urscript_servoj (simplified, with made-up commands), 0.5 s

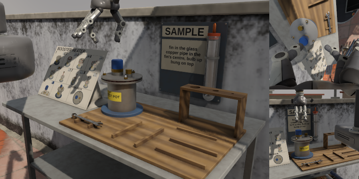R joints -71 51 -71 92 24 87 159, 582 244 337, 0 -2 -100, -97 23 0, 72, tips 0 -48 176, 30 124 157, 0 47 178, -30 122 159. Torso joints 903. Base. Camera -30 -565 385, 67 70 -26, 72 -69 0
servoj([-1.2307, 0.8968, -1.2362, 1.6133, 0.4102, 1.5271, 2.7724])
rq_move(135)
set_thumb([0.000, -0.048, 0.176])
set_index([0.030, 0.124, 0.157])
set_middle([0.000, 0.047, 0.178])
set_ring([-0.030, 0.122, 0.159])
set_torso([0.903])
set_base([0.000, 0.000, 0.0000])

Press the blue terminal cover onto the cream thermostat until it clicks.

halt
